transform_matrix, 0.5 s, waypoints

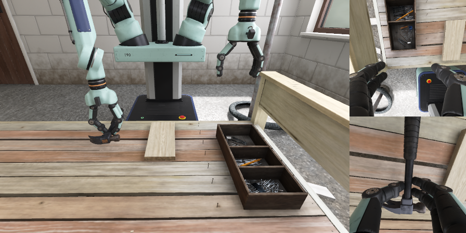R 590 -190 437, 6 7 -100, -8 99 7, 13, tips 0 -18 176, 15 18 177, -15 18 177. L 497 333 651, 0 0 -100, 0 -100 0, 114, tips 0 71 177, 15 -66 178, -15 -66 178. Camera 1191 71 823, -88 1 -48, 1 100 0
right matrix: -0.995 -0.081 0.065 0.590 -0.077 0.994 0.074 -0.190 -0.071 0.069 -0.995 0.437; gripper: 0.013; thumb: 0.000 -0.018 0.176; index: 0.015 0.018 0.177; middle: -0.015 0.018 0.177
left matrix: 1.000 0.000 -0.001 0.497 0.000 -1.000 0.000 0.333 -0.001 0.000 -1.000 0.651; gripper: 0.114; thumb: 0.000 0.071 0.177; index: 0.015 -0.066 0.178; middle: -0.015 -0.066 0.178

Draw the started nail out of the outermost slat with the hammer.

right matrix: -0.922 0.308 0.233 0.568 0.361 0.901 0.239 -0.128 -0.137 0.304 -0.943 0.473; gripper: 0.000; thumb: 0.000 0.004 0.166; index: 0.015 0.002 0.171; middle: -0.015 0.002 0.171
left matrix: 1.000 0.000 0.000 0.496 0.000 -1.000 0.000 0.333 0.000 0.000 -1.000 0.652; gripper: 0.081; thumb: 0.000 0.057 0.176; index: 0.015 -0.046 0.176; middle: -0.015 -0.046 0.176
